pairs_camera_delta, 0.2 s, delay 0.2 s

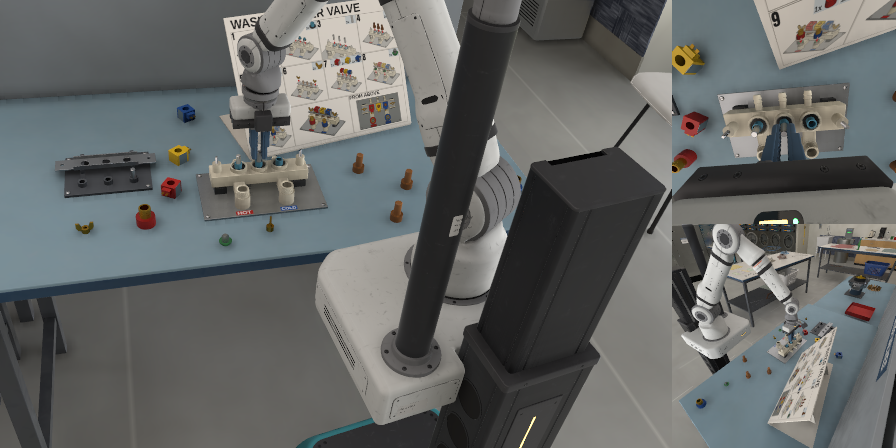R -156 -146 1392, -9 75 65, 96 -10 26, 8. Base. Camera 893, 9 -75 -65

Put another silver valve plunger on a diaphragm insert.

position x=+0 y=+5 z=+4 grip=-8 | base forward=+0 left=+0 turn_left=+0.0
